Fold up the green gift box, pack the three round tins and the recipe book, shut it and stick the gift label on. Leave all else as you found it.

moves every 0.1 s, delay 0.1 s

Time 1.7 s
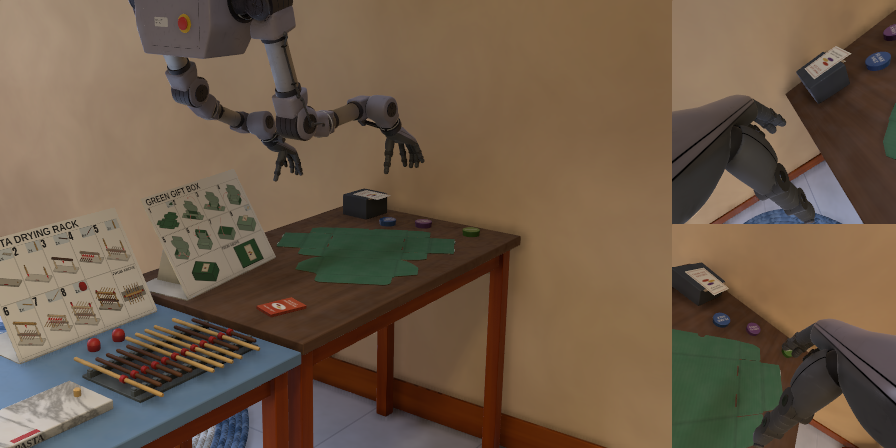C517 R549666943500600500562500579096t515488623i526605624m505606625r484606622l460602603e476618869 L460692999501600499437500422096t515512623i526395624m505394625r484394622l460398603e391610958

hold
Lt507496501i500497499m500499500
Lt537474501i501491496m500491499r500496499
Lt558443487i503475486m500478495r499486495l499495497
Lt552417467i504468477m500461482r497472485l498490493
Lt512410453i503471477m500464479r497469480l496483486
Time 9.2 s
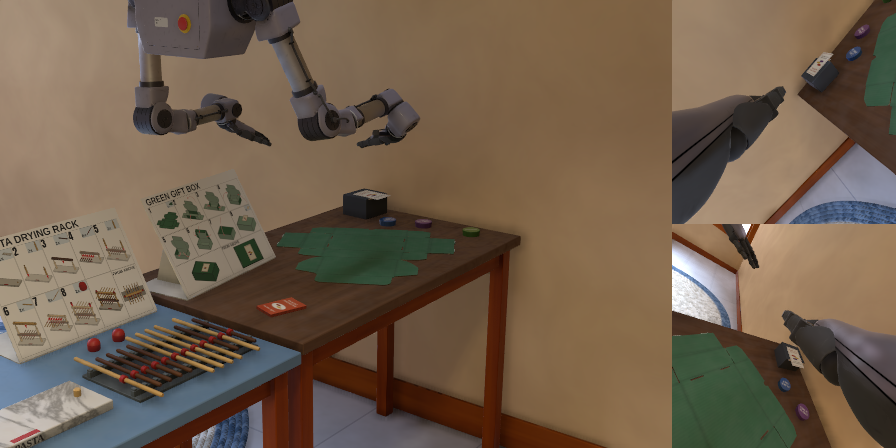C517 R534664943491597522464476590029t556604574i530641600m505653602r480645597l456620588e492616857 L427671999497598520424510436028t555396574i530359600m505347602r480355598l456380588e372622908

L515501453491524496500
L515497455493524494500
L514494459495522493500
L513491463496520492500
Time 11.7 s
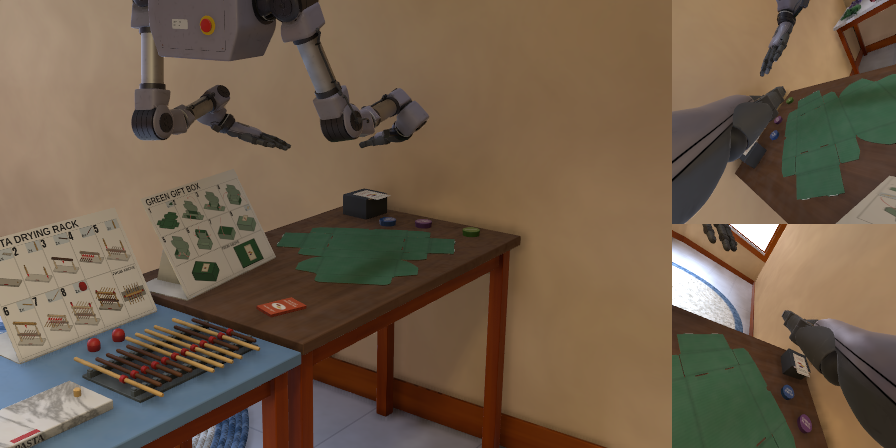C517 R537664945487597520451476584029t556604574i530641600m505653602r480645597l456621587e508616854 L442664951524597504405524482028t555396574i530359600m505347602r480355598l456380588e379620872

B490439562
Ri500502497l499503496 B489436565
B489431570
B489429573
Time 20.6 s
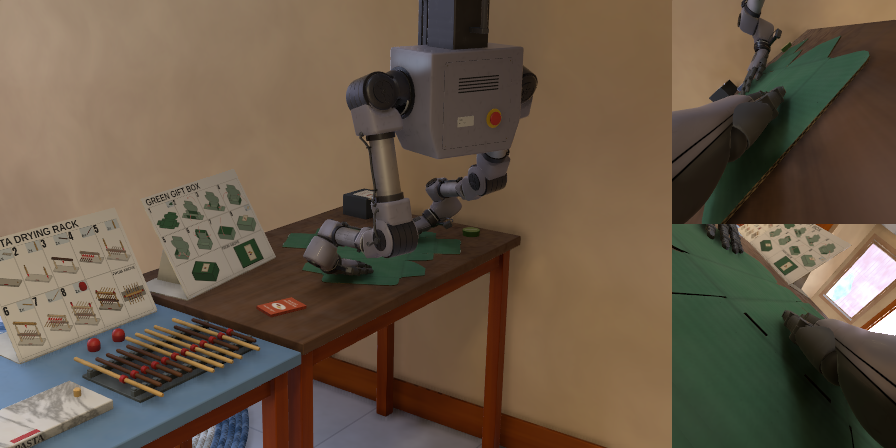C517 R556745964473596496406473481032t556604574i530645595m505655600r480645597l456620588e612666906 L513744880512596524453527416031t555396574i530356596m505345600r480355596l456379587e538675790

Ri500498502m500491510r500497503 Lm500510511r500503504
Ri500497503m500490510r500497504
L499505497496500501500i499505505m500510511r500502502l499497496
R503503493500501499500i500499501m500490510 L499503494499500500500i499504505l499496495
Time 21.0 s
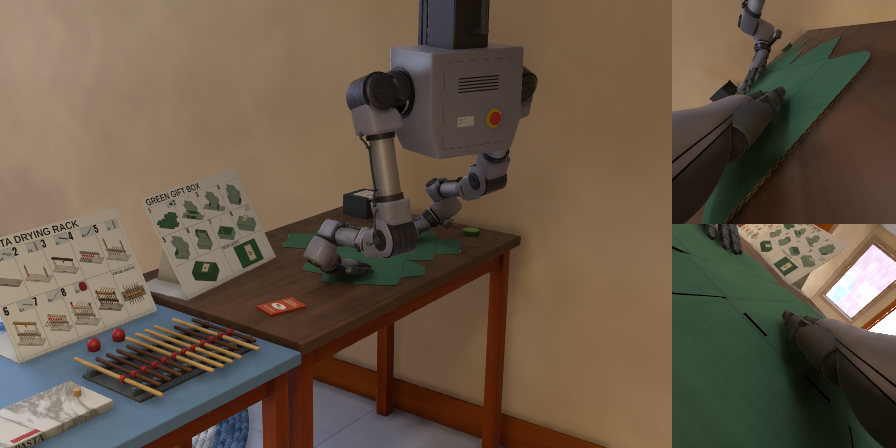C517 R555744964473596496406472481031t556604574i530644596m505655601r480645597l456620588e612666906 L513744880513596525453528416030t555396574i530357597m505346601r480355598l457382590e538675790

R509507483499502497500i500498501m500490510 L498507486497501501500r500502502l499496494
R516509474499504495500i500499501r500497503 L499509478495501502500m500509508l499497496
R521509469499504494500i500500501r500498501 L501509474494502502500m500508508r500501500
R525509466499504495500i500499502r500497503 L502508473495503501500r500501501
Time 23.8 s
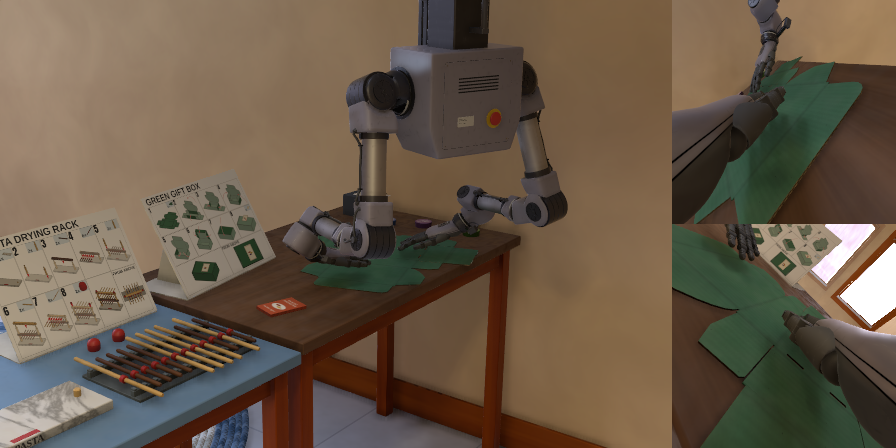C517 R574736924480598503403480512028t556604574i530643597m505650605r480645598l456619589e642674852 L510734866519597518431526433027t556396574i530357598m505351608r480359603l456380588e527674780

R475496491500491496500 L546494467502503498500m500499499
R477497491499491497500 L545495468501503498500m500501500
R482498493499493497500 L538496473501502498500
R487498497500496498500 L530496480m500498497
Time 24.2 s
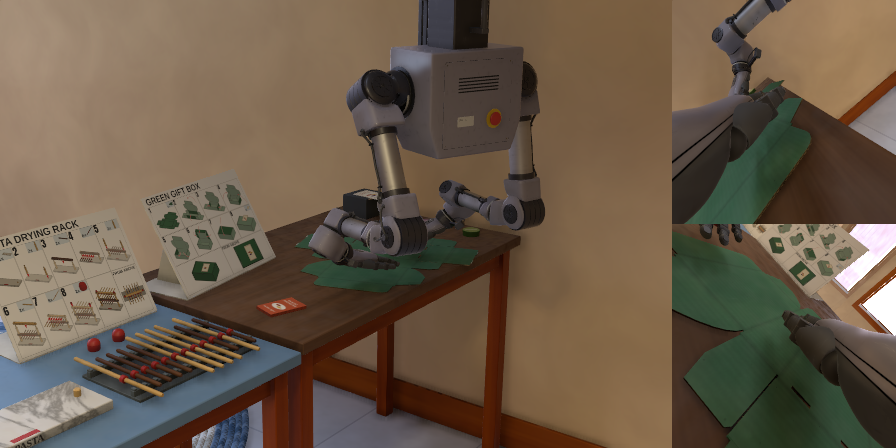C517 R563734920485599500401485498030t556604574i530643597m505653602r480645598l456620588e627676851 L529731852521596520429529436028t555396574i530357597m505349605r480359602l456380588e545667769

R492505497500497498500 L520497486501501499500
R498515499 L510499493500501499500
R500519501500500500500
R500516501
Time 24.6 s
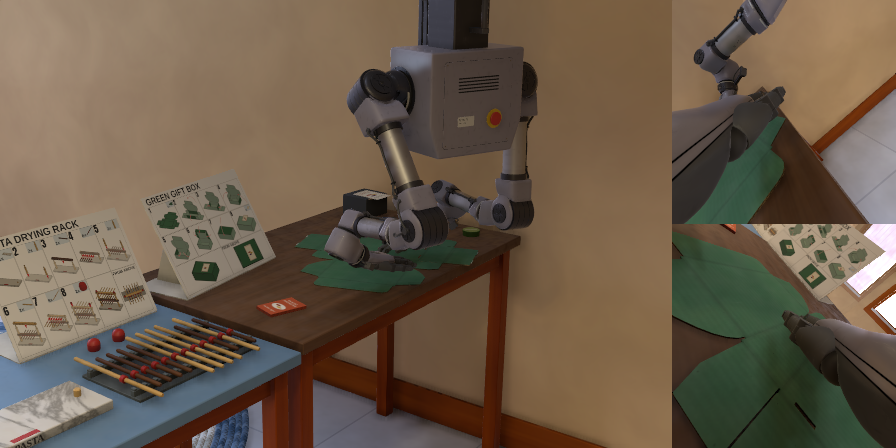C517 R560736919488599499401488494030t556604574i530643597m505653602r480645598l456620588e621677852 L538729846523595521429531437029t555396574i530357597m505347603r480359602l456380588e554662765

R500509500
R500504499 Ll500501500
hold
Rm500498502
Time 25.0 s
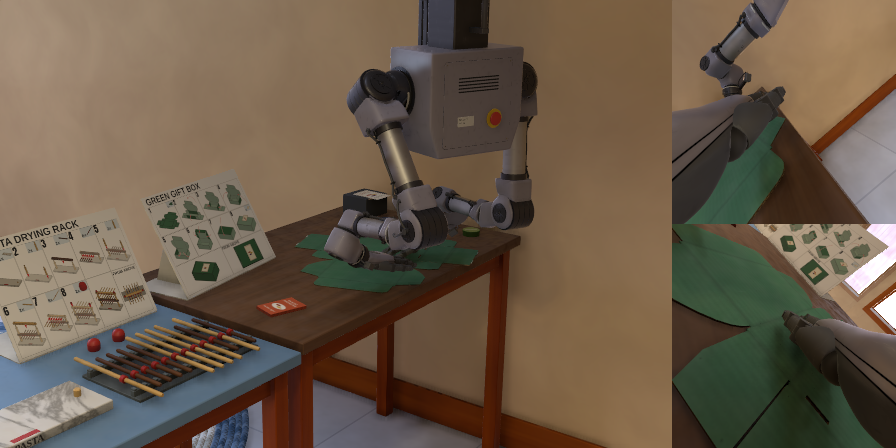C517 R560740919487599499401487494031t556604574i530643597m505655600r480645598l456620588e622677853 L538729846523595520429531437029t555396574i530357597m505347602r480359602l456380588e553662765

Rm500498503 Ll499496495
Lm500511510l499496495
Rm500497503 Lm500511511l499496495
Lm500511510
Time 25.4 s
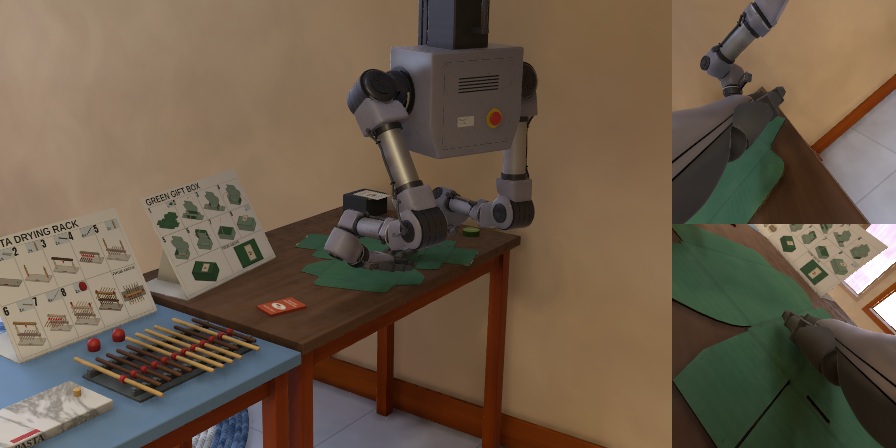C517 R560741919487599499401487494031t556604574i530643597m505655600r480645598l456620588e622677852 L538729846523595520429531437028t555396574i530357597m505349604r480359602l456381589e553662765

Rm500497503 Lm500512509
Rm500497504 Lm500513509
Lm500512507
Lm500508504
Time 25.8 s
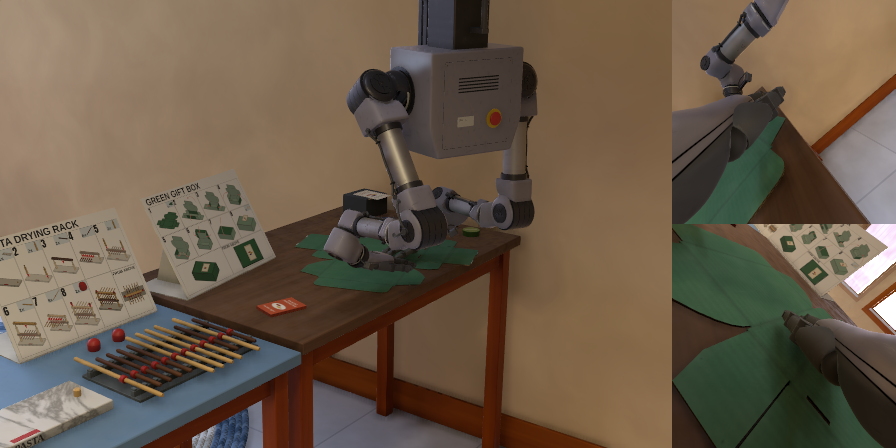C517 R560741919487599499401487494031t556604574i530643597m505655600r480645598l456620588e622677852 L538729846523595520429531437020t555396574i530357597m505365618r480359602l456380589e553662765

Rm500496505 Lm500505502
Lm500505502
Rm500496504 Lm500505501
Rm500496504 Lm500504501
Lm500504501
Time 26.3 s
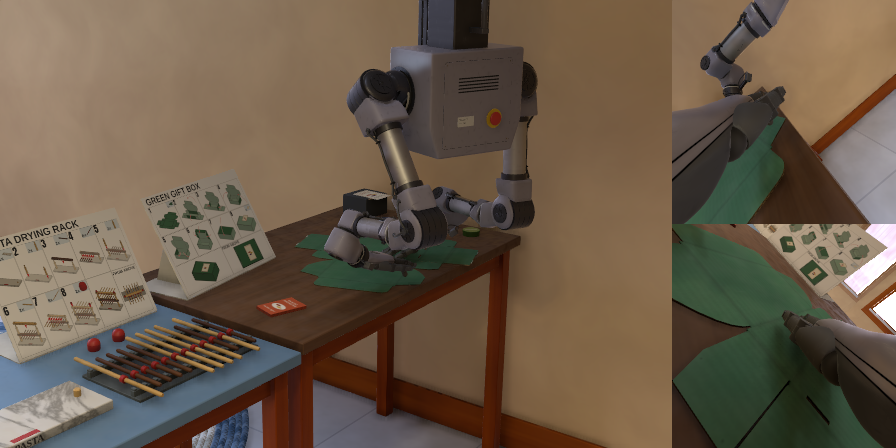C517 R560740919487599499401487494030t556604574i530643597m505654601r480645598l456620588e622677852 L538729846523595520429531437015t556396574i530357597m505376623r480359602l456380589e553662765

Lm500504501
Rm500496505 L499505499501499499500m500504500
L497513497502498498500m500504500
Rm500495505 L495519495502497498500m500503500
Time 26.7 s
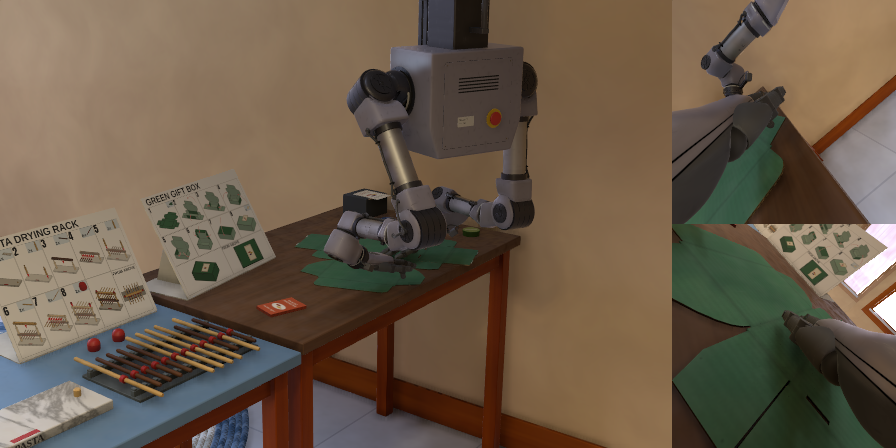C517 R560740919487599499401487494030t556604574i530643597m505654601r480645598l456621587e622677852 L538731846524595521430532437012t556396574i530357597m505382624r480359602l456380588e553662765

Rm500495505 L494519496
Rm500495505 L495516499501499499500
R501502500l500500499 L494510501m500501500
L492505501500499500500
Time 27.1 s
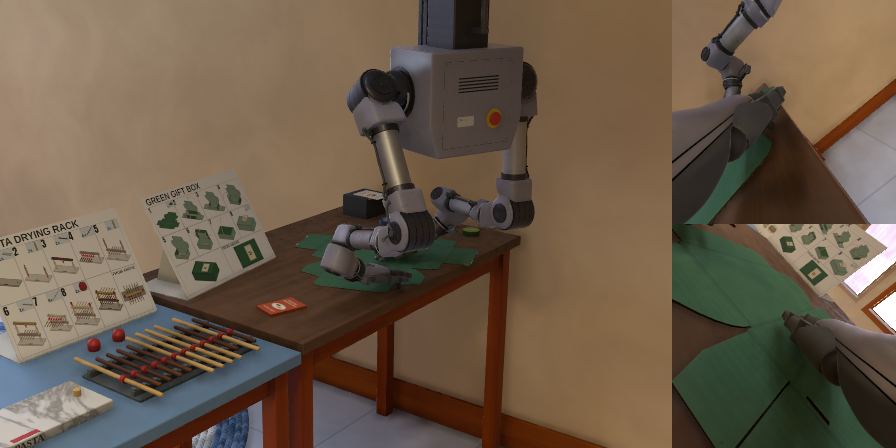C517 R560740919486599499401486494030t556604574i530643597m505654601r480645598l456621587e622677852 L536738845525594524432534436011t556396574i530357597m505383624r480359602l456380588e546663763

L489503501m500504501
Rm500495506l500500499 L484501500499498501500m500508502
Rl499503496 L478501498499497501500m500512503
L472501497499495501500m500514504
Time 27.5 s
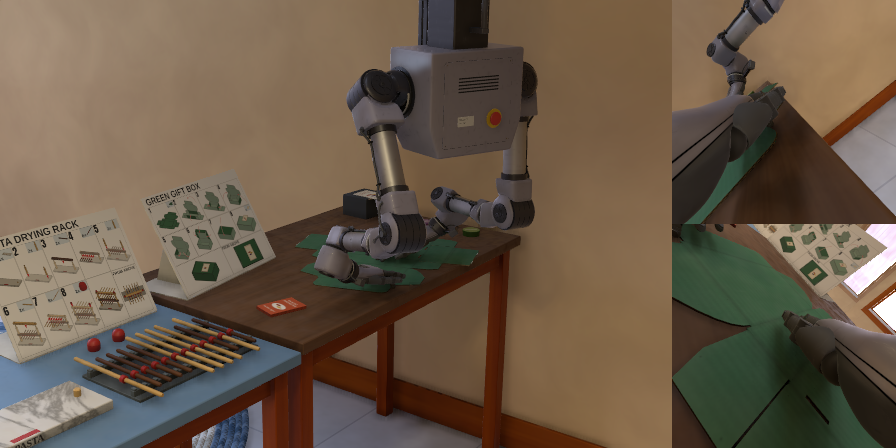C517 R560741919486599499401486494030t556604574i530643597m505654601r480645598l457618590e622677852 L530738846525594524433535434012t556396574i530357597m505382623r480359602l456380588e541664762

L468501496499494501500
Rm500494507 L467501498498493501500
L466501499498493502500
L467502502498493502500
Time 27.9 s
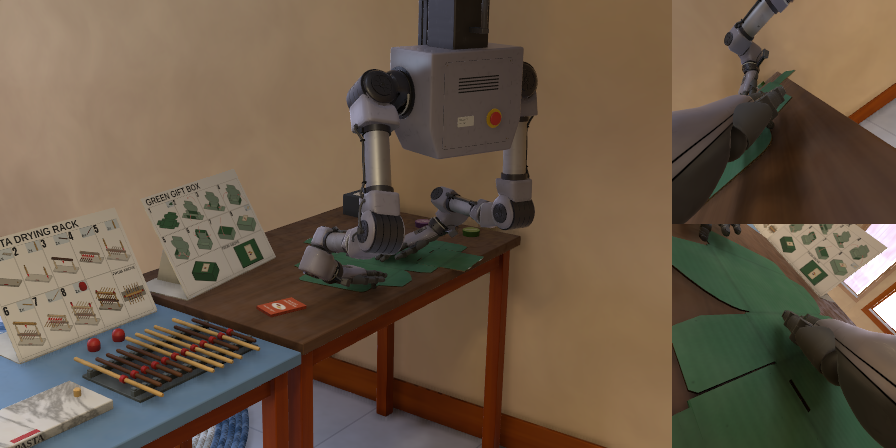C517 R560741919486599499401486494030t556604574i530643597m505654601r480645598l456619589e622677853 L518738845523594526438534429011t556396574i530357597m505384624r480359602l456380588e528663758

Rm500493507 L468502504498493502500
L469502507498493501500
L469502509498493501500m500511504
Rm500494506 L470502511498493502500
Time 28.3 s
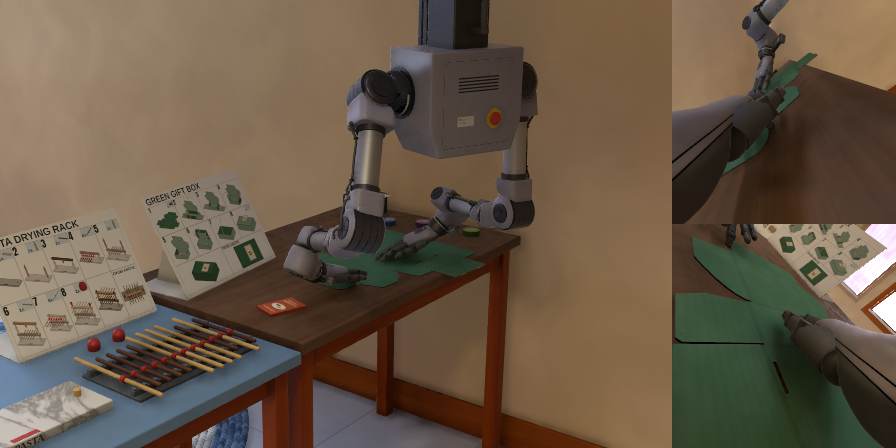C517 R560740919486599499401486494030t556604574i530643597m505654602r480645598l456619589e622677853 L505738848520594527445534424010t556396574i530357597m505385624r480359602l456380588e517662756

L471502513497493502500m500510503
L478503511497495502500
L487503506
L496503501498498501500m500509502
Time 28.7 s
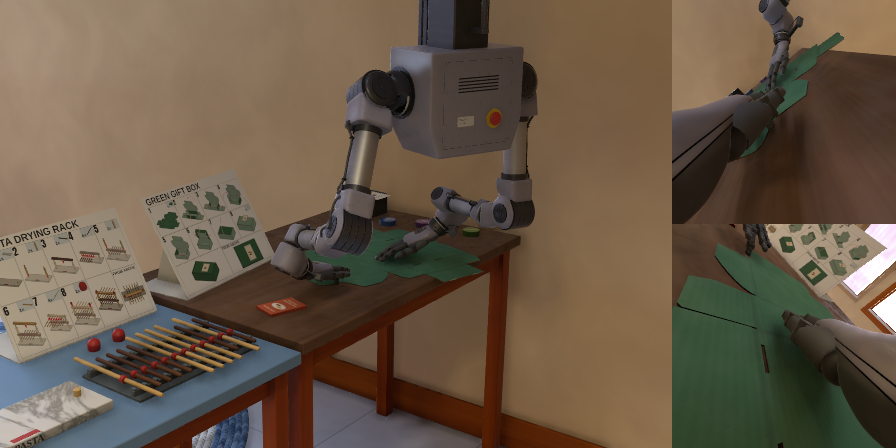C517 R560740919486599499401486494030t556604574i530643597m505653602r480645598l456620589e622677852 L495737852517595528449532420010t556396574i530357597m505385624r480359602l456380588e510663759

hold
Lm500508501
R501502498 L495503501
R503502497m500494507 L489502504498498501500
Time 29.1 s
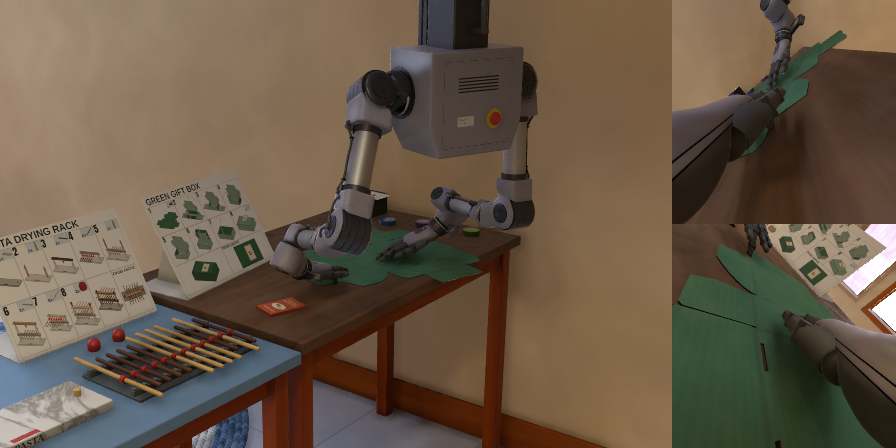C517 R560740919486599499401486494030t556604574i530643597m505653602r480645598l456620589e622677853 L495737852517595528450532420010t556396574i530357597m505385624r480359602l456380588e510663760

R505502495 L482502508498497501500
R507502492 L478502512498496501500m500507503
R509502489 L476501518497496501500m500506504
R511502488 L474501523497495501500
